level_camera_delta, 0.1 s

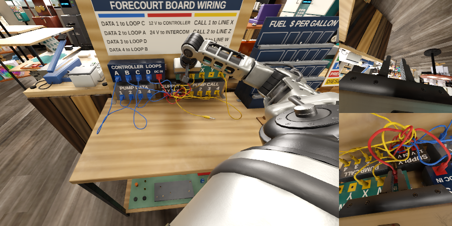R 70 293 572, -4 84 55, -100 0 -7, 12. L -512 230 17, -41 76 50, -77 0 -64, 27. Base. Head -40 43. Camera 472, 0 68 73, 100 0 0

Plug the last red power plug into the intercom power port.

R499500510500500500488 L500500500 E500500
